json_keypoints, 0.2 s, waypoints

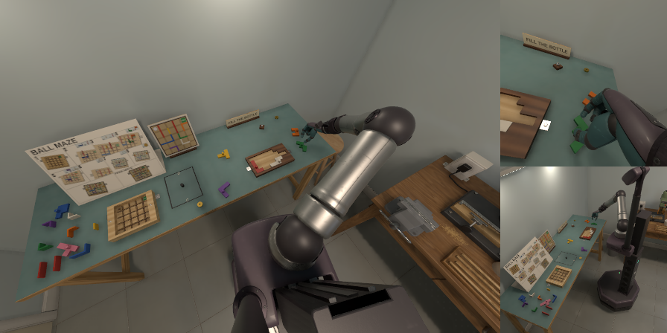R 579 -299 84, -1 33 -94, 100 5 0, 13, tips 15 27 124, 15 66 125, 7 43 75, -10 40 66, -21 39 60. Base. Camera 11 136 791, 53 -11 -84, -21 -98 0
{"arm": {"points": [580.8, -338.8, 197.5, 562.8, -299.9, 84.2, 595.6, -298.2, 84.3], "thumb": [14.9, 26.9, 124.4], "index": [15.3, 66.1, 125.1], "middle": [6.5, 43.3, 74.8], "ring": [-10.3, 40.1, 65.7], "little": [-21.4, 39.0, 59.7]}, "base": [0.0, 0.0, 0.000]}

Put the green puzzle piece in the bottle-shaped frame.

{"arm": {"points": [593.3, -363.6, 181.2, 570.5, -327.1, 68.0, 603.0, -321.4, 68.1], "thumb": [15.1, 26.4, 124.4], "index": [15.1, 66.3, 125.0], "middle": [6.5, 43.2, 74.7], "ring": [-10.4, 40.3, 65.8], "little": [-21.2, 38.9, 59.7]}}
